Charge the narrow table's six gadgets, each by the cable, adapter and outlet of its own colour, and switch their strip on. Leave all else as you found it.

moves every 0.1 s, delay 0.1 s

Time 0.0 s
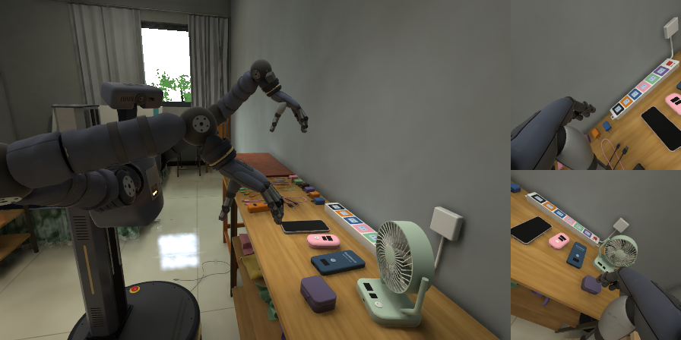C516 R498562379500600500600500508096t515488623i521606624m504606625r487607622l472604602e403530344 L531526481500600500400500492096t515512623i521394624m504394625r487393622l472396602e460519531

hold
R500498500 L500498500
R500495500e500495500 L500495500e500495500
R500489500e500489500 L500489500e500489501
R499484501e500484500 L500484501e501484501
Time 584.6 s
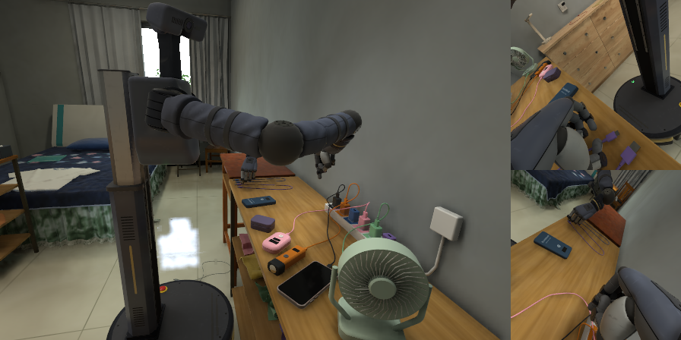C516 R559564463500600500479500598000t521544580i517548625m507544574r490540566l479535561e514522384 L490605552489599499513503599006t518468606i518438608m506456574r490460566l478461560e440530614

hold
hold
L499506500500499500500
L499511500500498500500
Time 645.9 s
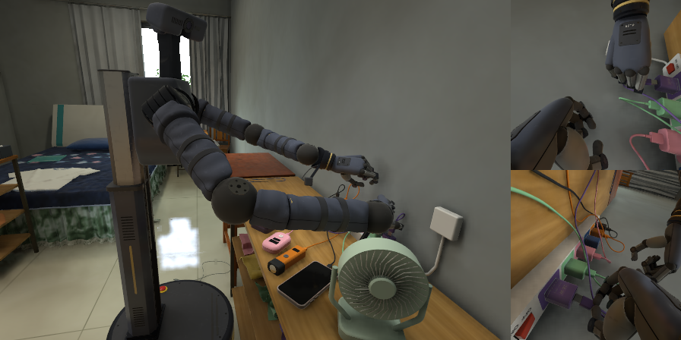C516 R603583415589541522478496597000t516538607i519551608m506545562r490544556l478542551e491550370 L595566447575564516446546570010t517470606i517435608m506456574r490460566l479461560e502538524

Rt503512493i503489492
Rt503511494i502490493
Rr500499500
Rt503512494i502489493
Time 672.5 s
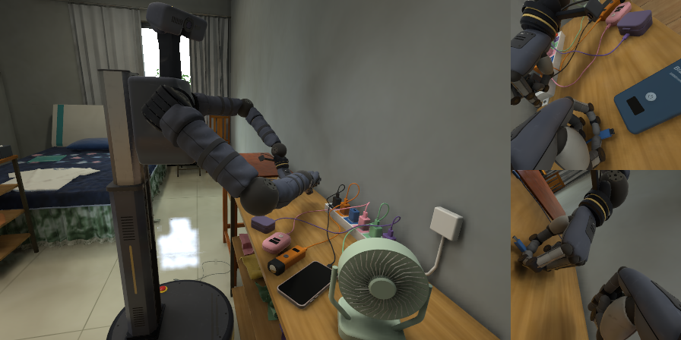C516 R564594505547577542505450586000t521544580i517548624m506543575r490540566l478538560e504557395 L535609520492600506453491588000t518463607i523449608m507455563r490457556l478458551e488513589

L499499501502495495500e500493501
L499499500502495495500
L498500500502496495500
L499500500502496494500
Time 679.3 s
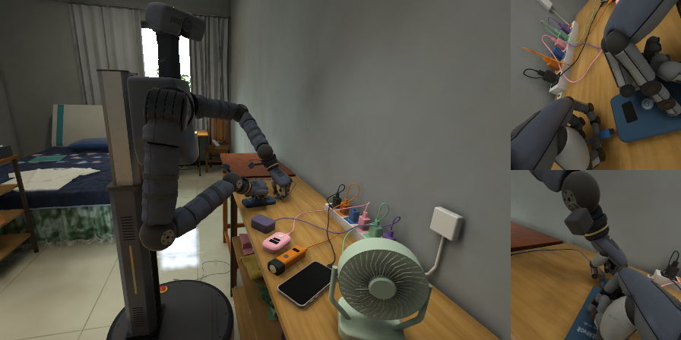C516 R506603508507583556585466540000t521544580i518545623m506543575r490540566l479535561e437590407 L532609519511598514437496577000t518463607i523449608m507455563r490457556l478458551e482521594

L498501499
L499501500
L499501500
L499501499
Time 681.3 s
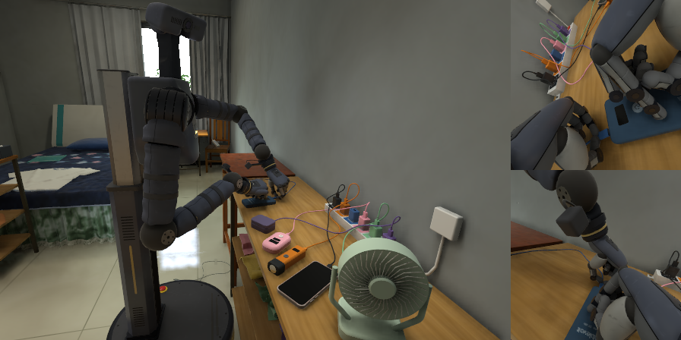C516 R506603508507583556585466540000t521544580i518544623m506543575r490540566l479535561e437590407 L530609518511598514437496577000t515462607i519448609m507455563r490457556l478458551e481522595

R500518500 L497501496
R501518500
R501518500
R501518500i499505502 L495501496
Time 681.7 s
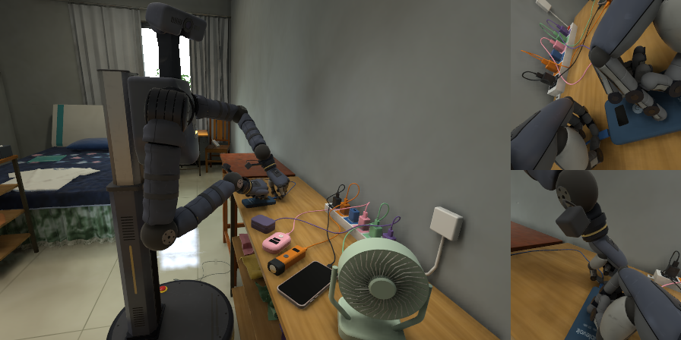C516 R506603508507583556585466540000t521544580i518543622m506543575r490540566l479535561e437590407 L530609518511598514437496577000t515462607i519448609m507455563r490457556l478458551e481522595

L494501496
R500518500 L494501495
L494501495
R501518500 L494501496
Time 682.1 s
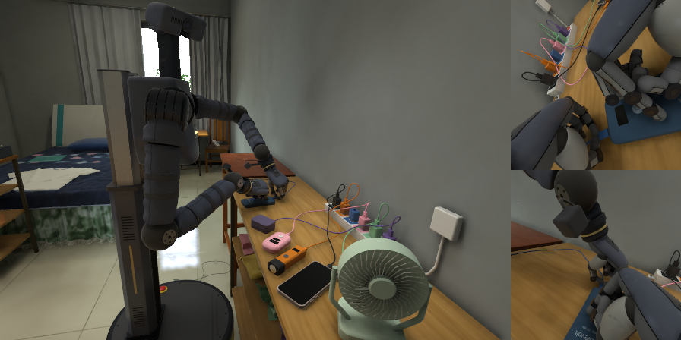C516 R506603508506583555586467540000t521543580i519540621m506543575r490540566l479535561e438590407 L529609518511598515437496577000t515462607i519448609m507455563r490457556l478458551e481523595

L494501496
L493501495
hold
hold
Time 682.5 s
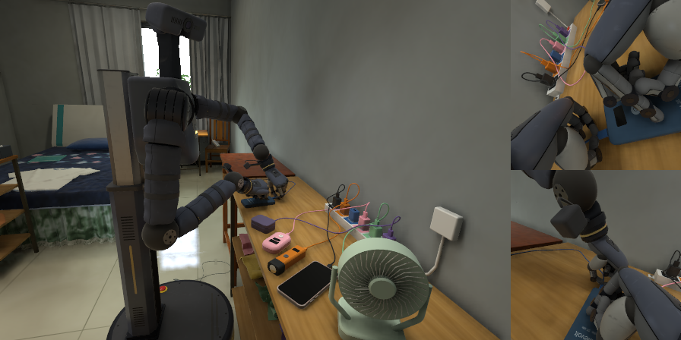C516 R506603508506583555586467540000t521543581i519539621m506543575r490540566l479535561e438591408 L529609517511598515436496577000t514461606i519448609m507455563r490457556l478458551e481523595

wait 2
L494502497
L493502496
L492502496
hold
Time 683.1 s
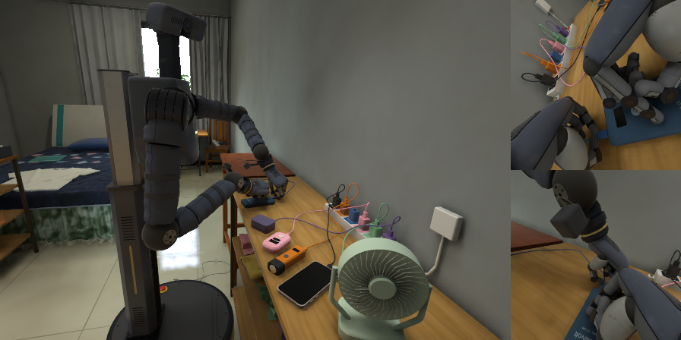C516 R506603508506583555586467540000t521543581i519538620m506543575r490540566l479535561e438591408 L528609517511598514437496577000t513461606i519448609m507455563r490457556l478458551e481523595

L493502497
hold
L494503497
hold
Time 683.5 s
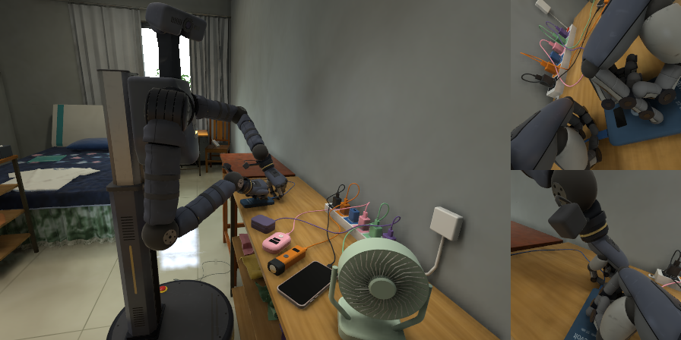C516 R506603508506583555586468540000t521543581i519537620m506543575r490540566l479535561e438591408 L528609517512598515437496577000t513461606i519448609m507455563r490457556l478458551e480523595

hold
R500518499499502498500
R499519498500503496500
R498520498501503496500 L494502497t505487492i503514489
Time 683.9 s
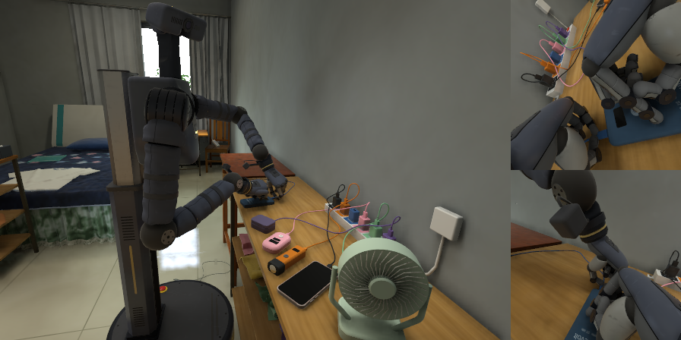C516 R506603508509582557586465538000t521543581i519537620m506543575r490540566l479535561e436590408 L528609517511598514436496577000t513461606i519448609m507455563r490457556l478458551e480523595

R499520499501503496500 Lt505490494i502512492r500500501l501500501
R499521499501504495500 Lt505493496i502509494m500500502r500500502
R498521499500504495500 Lt505496498i501506496m500501503r500501503l501501503
R498522499500503496500 Li501507496m500501504r500501503
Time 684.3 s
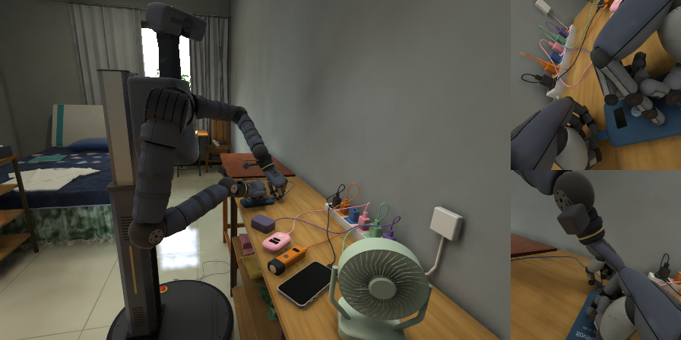C516 R505603508519577561584455531000t521543581i519539621m506543575r490540566l479535561e426589409 L527608516512598515436496577000t513461606i519448609m507456564r490457557l478458552e480523595

R499522500500503496500 Lt505495497i502508495r500501503l501501503
R501522500 L494503497
L493503497t505493496i501509494
L491504498
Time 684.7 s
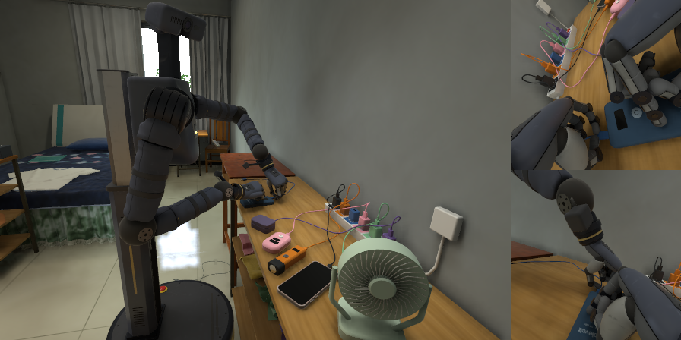C516 R505603507524574563582450527000t521543581i519540622m506543575r490540566l479535561e422588410 L527608516512598515436496577000t515461606i522448609m507456567r490458560l479460555e481523595

hold
L493503498t506492495i503510493r500500499l500500499
hold
L493504497t506491495i503512492m500500499r500500498
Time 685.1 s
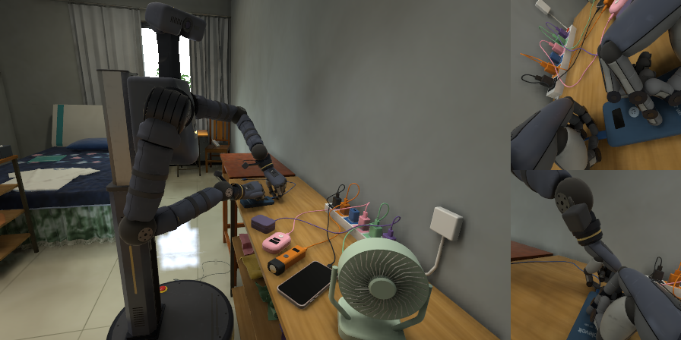C516 R505603507524574563582450527000t521543581i519540622m506543575r490540566l479535561e422588410 L527608516512598515436496577000t513461606i519448609m507456567r490458560l479460554e480524595

hold
Lt506489494m500499498l500499499
Li503513491r500499499
L494503497
L496502498t506488492i503514490m500500499r500499499l500500499
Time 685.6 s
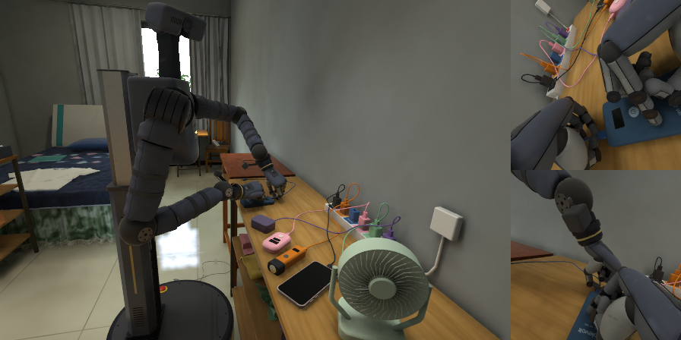C516 R505603507524574563582450527000t521543581i519540622m506543575r490540566l479535561e422588410 L527608516512598515436496577000t513460606i519448609m507455565r490458558l478459553e480524595

L499502500500500500500
L502502501t506487491i503515489m500500498r500500498l500500499
L504501502
L505502502
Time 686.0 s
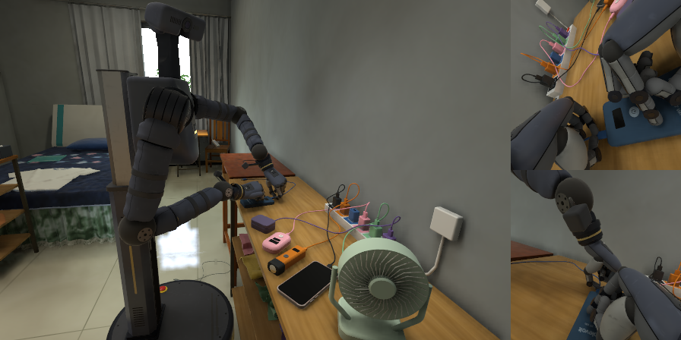C516 R504603507524574563582450527000t521543581i518542622m506543575r490540566l479535561e422588410 L527608516512598515436496577000t514461606i519449609m507455564r490457557l478459552e480524595

L506502502t505488493i502513491r500499499l500499499
R503521501 Lt505492496i502509494
Lt504493497i501508495
hold
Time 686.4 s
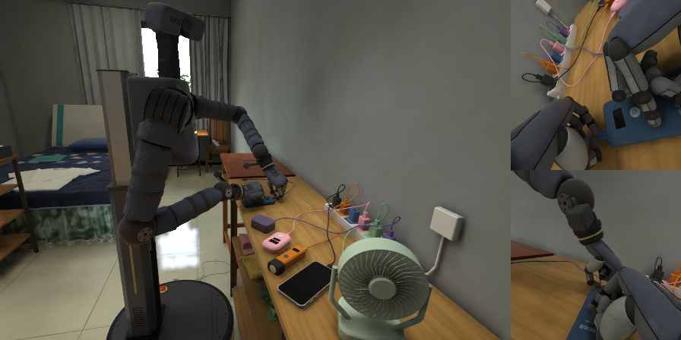C516 R505603507525574563582450527000t521544580i518547624m506543575r490540566l479535561e422588410 L528608517512598515436496577000t514461606i519449609m507455563r490457556l478458551e480523595

hold
L502502501t504492496
Lt504490494i500510492
L503502501t504491495i500509493
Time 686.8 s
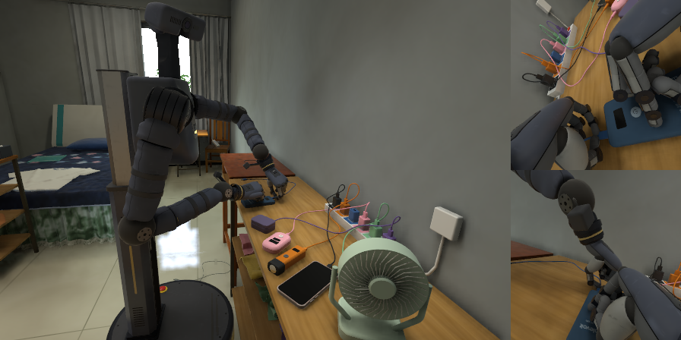C516 R504603507525574563582449527000t521544580i518547624m506543575r490540566l479535561e421588410 L528608517512598515436496577000t515461607i521449609m507455563r490457556l478458551e481523595

L504501502t504493496i500508495
L506501502
L506501502
hold
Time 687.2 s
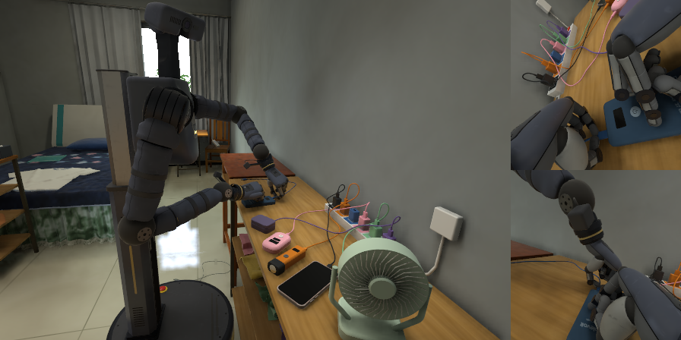C516 R504604507525574563582449527000t521544580i517550625m506543575r490540566l479535561e421588410 L529608517512598515436496577000t514462606i519449609m507455563r490457556l478458551e481523595

hold
hold
L503502501
Li502507495
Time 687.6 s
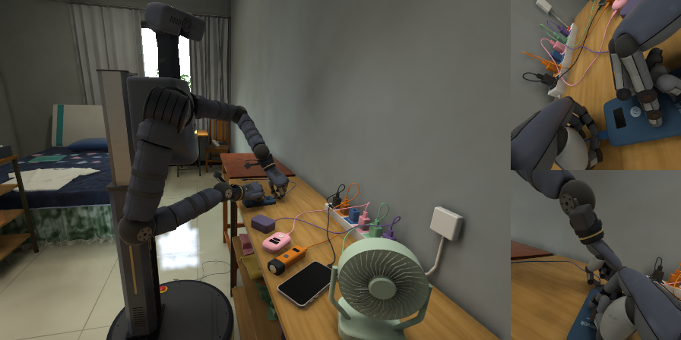C516 R505604508525574563582449527000t521544580i517551626m506543575r490540566l479535561e421588410 L529608517512598515436496577000t514462606i519449609m507455563r490457556l478458551e481523595

R502515500 Lt503498499i500501497m500500502r500501502l501501502
R503511501 L502501501t503507501i499488499m500500504r500501504
R503507501 Lt502514500i498480499m499501510r500504507l501503507
R502504501 Lt501516501i498480500r500502508l500502504
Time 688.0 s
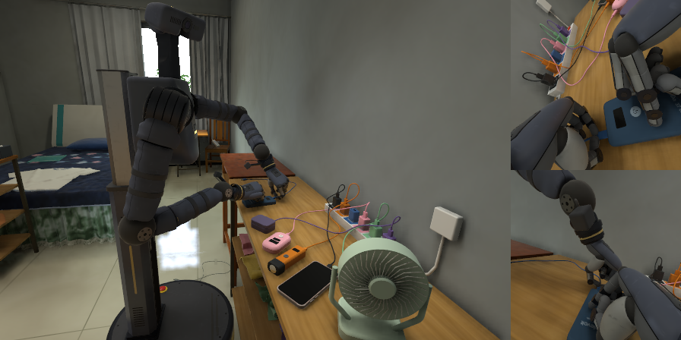C516 R505604508525574562582450528000t521544580i517551625m506543575r490540566l479535561e422588410 L529608517512598515436496577000t515462606i519447608m507456565r490458558l478459552e481523595

R501501501 Lt500511500i498489500m499501507
R501497501 Lm500500503l500500502
R501490501 Lt500501500
R501484501 L500498500r500500501
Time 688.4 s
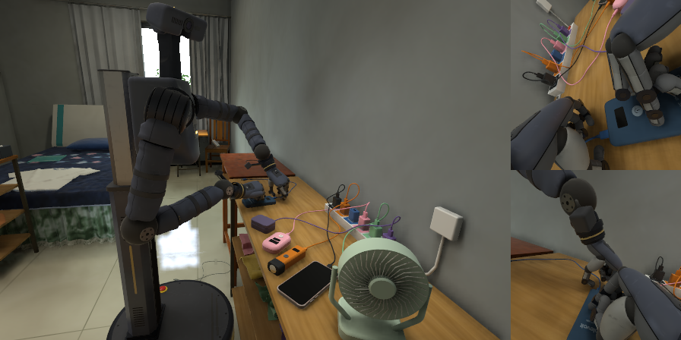C516 R505603508523576560583452529000t521544580i517548625m506543575r490540566l479535561e422589411 L530608518511598515436496577020t517478607i517428608m506457574r490460565l478461557e481523595

R500482500 L500489500l501500502e502489500
R500484499 L503480501
R500490499 L508473503
R500497500 L513471505
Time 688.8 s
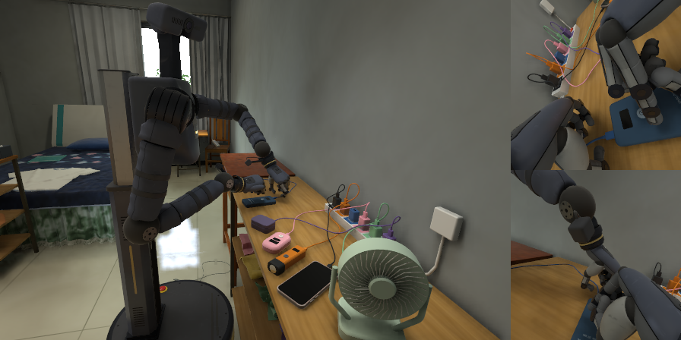C516 R505596508523576560583452529000t521544580i517548625m506543575r490540566l479535561e423589412 L531602518512598515436496577020t516478607i517428608m506457574r490460566l479461560e481516596

L515472505
L514477505
L509486503
hold
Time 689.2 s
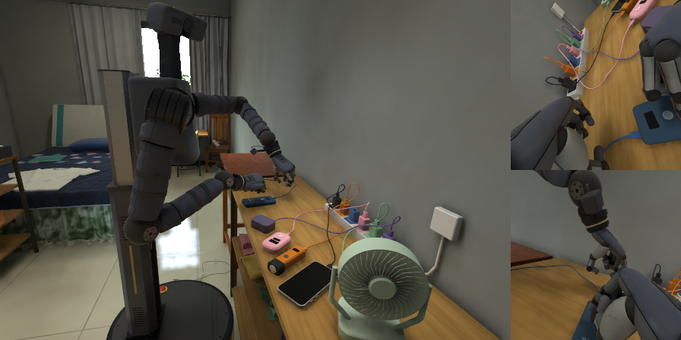C516 R505595508523576560583452529000t521544580i517548625m506543575r490540566l479535561e423589412 L536592520512598515436496577020t516478607i517428608m506457574r490460566l479461560e481509596

hold
hold
hold
hold
L498500499
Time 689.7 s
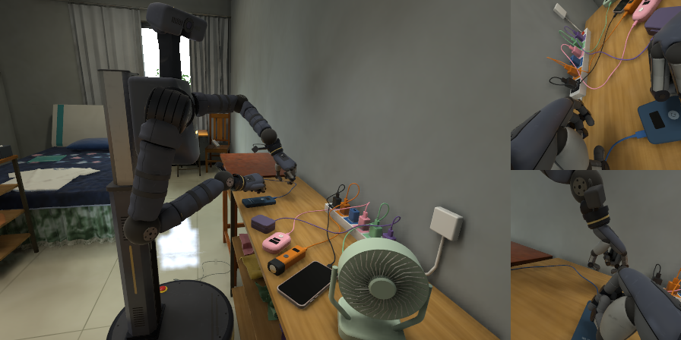C516 R505595508523576560583452529000t521544580i517548625m506543575r490540566l479535561e423589412 L537591520511598515436496577020t516478607i517428608m506457574r490460566l479461560e481508596

hold
hold
hold
R510490490500500501500 L492501514499503501500t501495500i501505500
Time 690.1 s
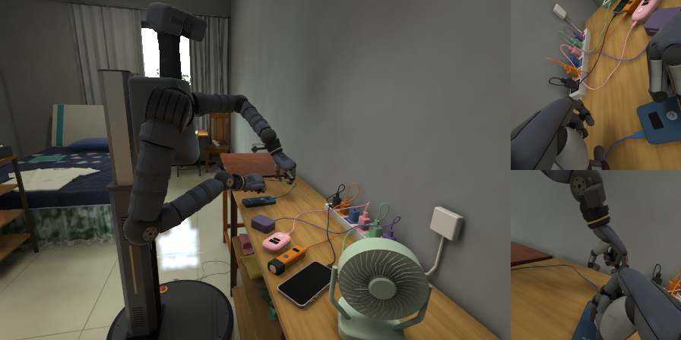C516 R505595508523576560583452529000t521544580i517548625m506543575r490540566l479535561e423589412 L536591520512598515436496577020t516478607i517428608m506457574r490460566l479461560e481509596

R521480479500499502500 L483501529498506503500e477487519
R529472472500498503500 L477501538497508504500i501505500e467490525
R531470469500498503500 L475501540497508504500i500505500e459502528
R533471466499498504500e528499483 L474502541497509505500t500499500i500505500e455508528
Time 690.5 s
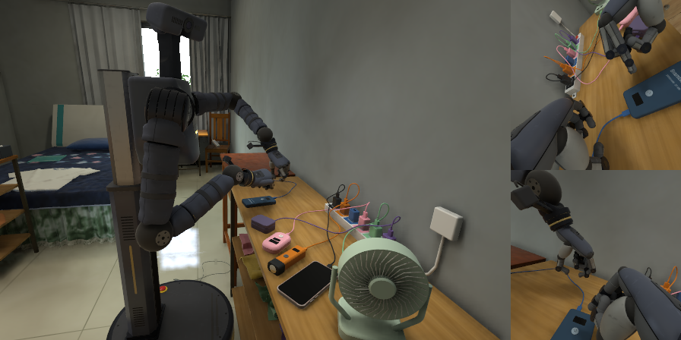C516 R514587499520577561584455530000t521544580i517548625m506543575r490540566l479535561e435590405 L529591532509599511444496582013t517473607i518433608m506457574r490460566l479461560e473505603

R533475464499498505500e550484462 L474502541496509505500t500498500
R532481461499497506500e555475446 L476504539497509504500t500497500
R533489456499497506500e543469446 L478506536497508504500t500496500
R531495454499496507500e528466453 L480507532497508504500t500499499i500503499r500500499
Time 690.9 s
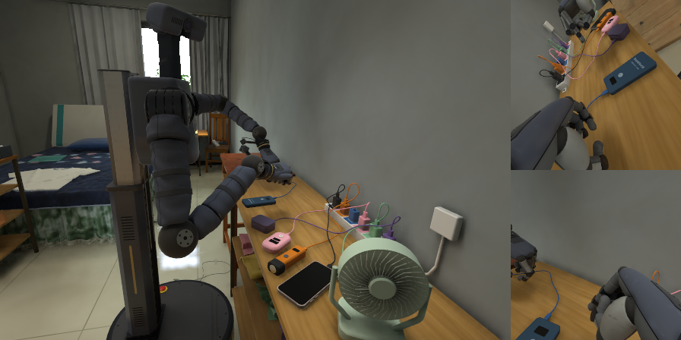C516 R530577481510579560586463534000t521544580i517548625m506543575r490540566l479535561e459580384 L517593551503600504455497589008t517470607i518437608m506457574r490460566l479461560e450509614

R529499454499496508500 L480508531497508503500t501493496i502509496m500500497r500500497l500500498
R529501454499496508500 L481509530498507503500t500499499i500502499m500499500r500500499l500501500
R529503453499496508500 L483510528498506503500t500500501i499498501m500500501r500500501
R530503452499496508500 L485510526498506503500m500500502l500500501
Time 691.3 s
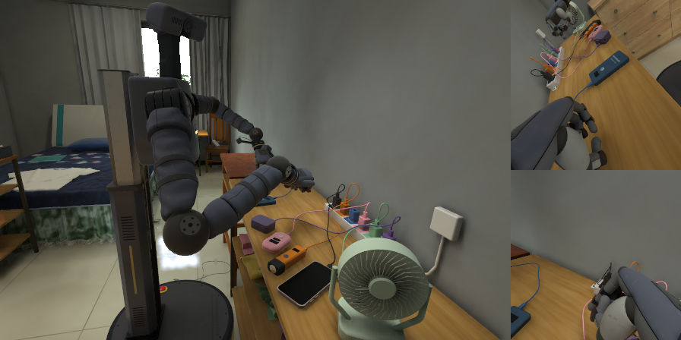C516 R542577461498581558588474540000t521544580i517548625m506543575r490540566l479535561e467564367 L508597563499600500465500594003t518467605i518441606m506456574r490460565l479461559e440513617

R530503453499497508500 L485510525499506503500t500501501
R529503454499497508500 L485510525499505503500i500499500
R528503455499496508500 L484511525498505503500
R527505456499496508500 L485511525498506503500
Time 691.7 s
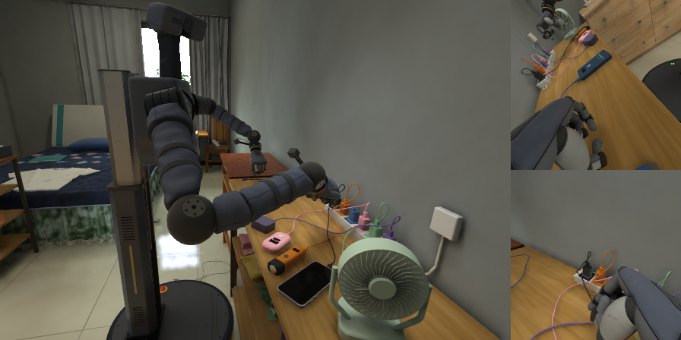C516 R553578443487581557588483544000t521544580i517548625m506543575r490540566l479535561e471556362 L502600573495600498471500596006t517468606i518438608m506457574r490460566l479461560e436514617

R526509459499496507500 L485511525498506503500
R524515466499497506500 L486509524498505503500
R520520473499497505500 L487508521499504502500e499498501
R516523480499498504500 L492505512e501497500
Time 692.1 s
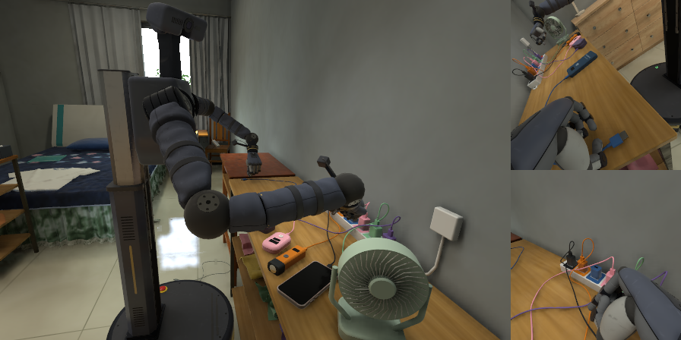C516 R565584425475580555586493550000t521544580i517548625m506543575r490540566l479535561e480555366 L495605584491599495480503598006t517468606i518438607m506457574r490460566l479461560e433515618

R514524484499498504500 L498502504500501500500e501499500
R512524487499499503500 Le501502499
R511523489499499502500
R510522490499499502500
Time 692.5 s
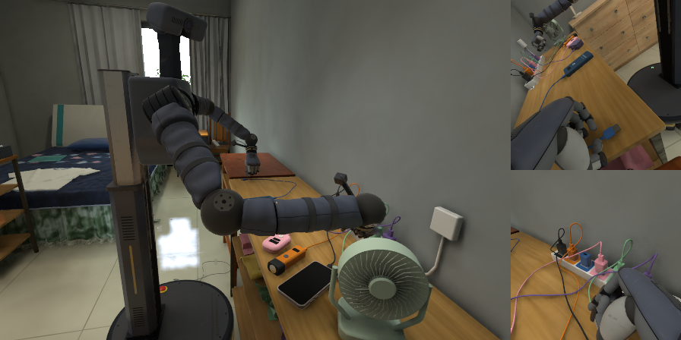C516 R569593420470579554586497552000t521544580i517548625m506543575r490540566l479535561e485556371 L494605585491599495481503598006t517468606i518438607m506457574r490460566l479461560e433515617

R509520491499499502500
R506512494
hold
R500500500
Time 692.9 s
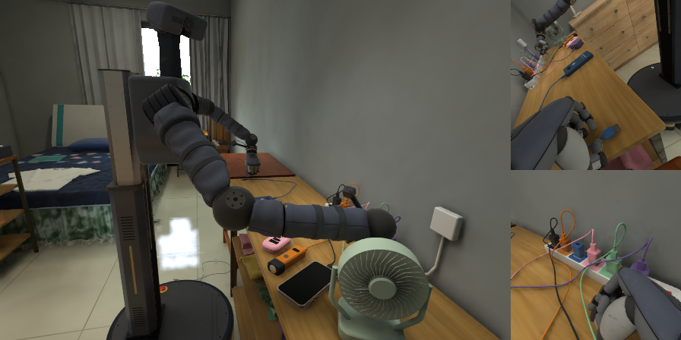C516 R573600417468578553585500553000t521544580i517548625m506543575r490540566l479535561e490556376 L494606585491599495481503598006t517468606i518438607m506457574r490460566l479461560e433515617

hold
hold
L499505500500497501500
L499509499500494501500
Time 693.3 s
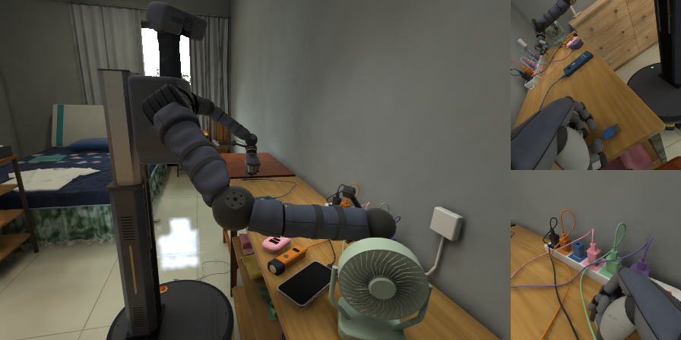C516 R573600417468579553585500553000t521544580i517548625m506543575r490540566l479535561e490556376 L494606585491599495480503598006t517468606i518438607m506457574r490460566l479461560e433515617

L499511499
L499510499
L500508500
L500504500
